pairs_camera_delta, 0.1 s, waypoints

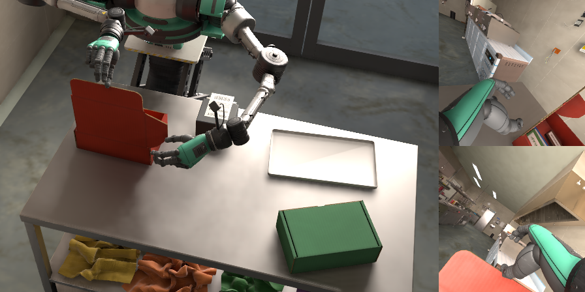R -310 -178 1694, -12 99 -9, -4 -10 -99, 61, tips 15 13 124, 24 89 125, 6 89 125, -9 40 66, -21 40 60. L -162 5 1781, -82 -4 57, 47 -63 62, 53, tips 15 -13 124, 24 -80 126, 6 -81 126, -10 -40 66, -22 -39 60. Base. Camera 1474, 5 -68 -73

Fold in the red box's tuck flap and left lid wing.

R: position x=+0 y=+9 z=+5 rotation rx=+0.4 ry=-0.1 rz=+0.2 grip=+30 thumb thumb_x=+0 thumb_y=-31 thumb_z=-5 index index_x=+0 index_y=+0 index_z=+0 middle middle_x=+0 middle_y=+0 middle_z=+0 little little_x=+0 little_y=+0 little_z=+0 | L: position x=-7 y=-13 z=+14 rotation rx=+0.1 ry=+0.0 rz=+0.0 thumb thumb_x=+0 thumb_y=+0 thumb_z=+0 index index_x=+0 index_y=+0 index_z=+0 middle middle_x=+0 middle_y=+0 middle_z=+0 ring ring_x=+0 ring_y=+0 ring_z=-1 little little_x=+1 little_y=+1 little_z=+0 | base forward=+0 left=+0 turn_left=+0.0
